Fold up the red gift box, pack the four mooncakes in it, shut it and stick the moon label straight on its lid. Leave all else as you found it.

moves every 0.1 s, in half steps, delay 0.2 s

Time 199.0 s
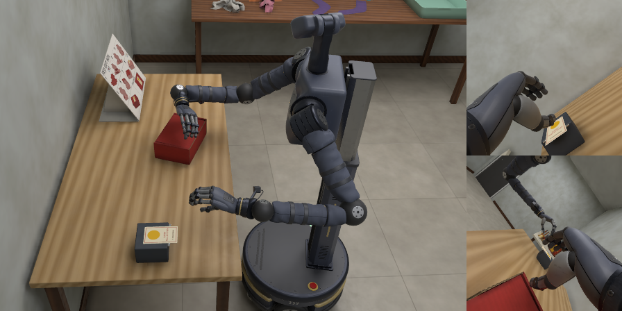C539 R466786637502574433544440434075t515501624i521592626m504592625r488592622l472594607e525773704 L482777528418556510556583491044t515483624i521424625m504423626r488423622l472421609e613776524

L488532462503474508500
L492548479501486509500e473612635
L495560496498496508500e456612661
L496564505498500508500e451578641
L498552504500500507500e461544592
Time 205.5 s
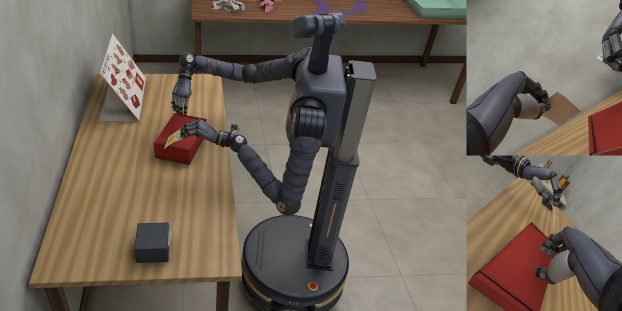C539 R457782680495598482492482402030t515524625i521569626m504569625r488570622l472572609e531762729 L462774629412544515544590492000t516456624i520445625m504446625r488448620l472448609e564802558

R491496539513514494500 L493504603502508499500e459494567
R493496537513514494500 L496504604499508498500e473494578
R493496537514514496500 L496504604499508498500e473488578
R493496530512510497500 L495502583e469484557
R497500514 L498500542
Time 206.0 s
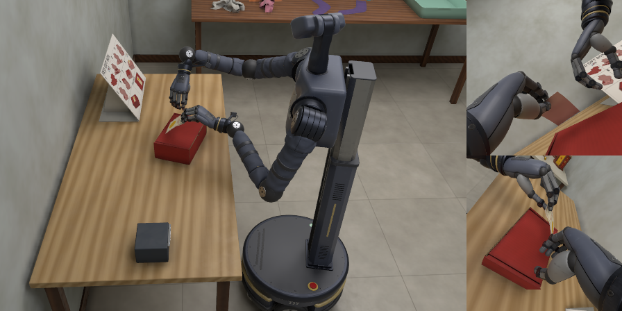C539 R455782691499600496478496403030t515524625i521569626m504569625r488570622l472572609e531757732 L460776657413545521544589489000t516456624i520445625m504446625r488448620l472448609e549800573

L500500507500502500500
R499498498
L501500497
hold
R501502497 L502508499496504500500
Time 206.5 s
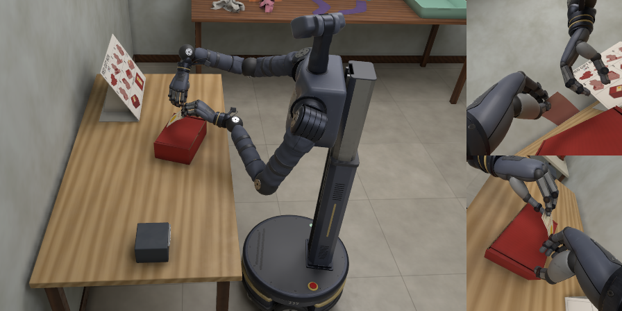C539 R454781694500600500475500403030t515524625i521569626m504569625r488570622l472572609e530755733 L460776665414545522544589488000t516456624i520445625m504446625r488448620l472448609e544797580

R498504489 L505522497488510503500
R497506483 L506532494484510505500
R498506482 L504532495490506504500
R499506484 L506532499496502498500
R498506485500502500500 L515534498499500494500
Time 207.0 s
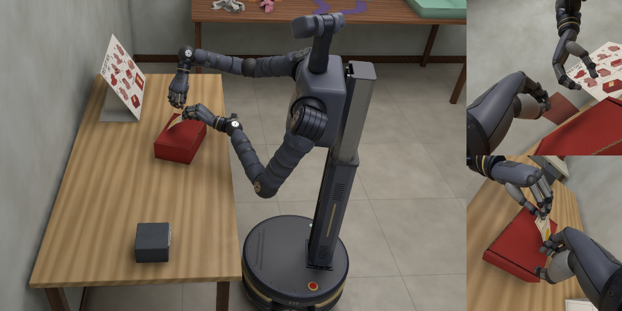C539 R454782692500600500475500403030t515524625i521569626m504569625r488570622l472572609e530756732 L461781665414545523541589479000t516456624i520445625m504446625r488448620l472448609e544798576

R498508485 L520534495499500491500
R497508483 L519534493498500489500
R497506483 L516536495495500489500
R497506483 L512540497495500489500
R496512474 L508532497497500492500
